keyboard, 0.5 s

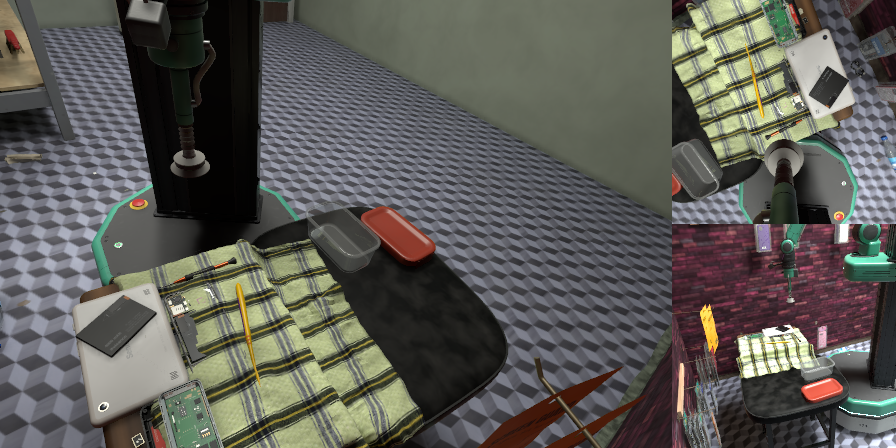R -137 278 400, 0 100 1, -98 0 -22, 40. Camera 1014, 9 65 76, 99 -14 0

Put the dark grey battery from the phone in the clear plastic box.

> d16 f92 s60 q11
